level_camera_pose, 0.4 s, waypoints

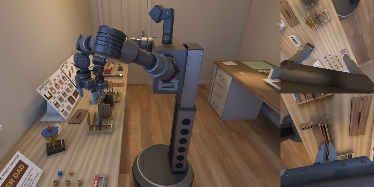R -292 638 1158, 0 100 0, -100 0 -3, 11. L -275 454 796, 0 100 0, 76 0 -66, 110. Base. Camera 793, 0 47 88, 100 -1 0
R427659540500600500400500497011 L431613449500600500576500434110 B500500500

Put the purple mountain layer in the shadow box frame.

R408658575500600500400500497022
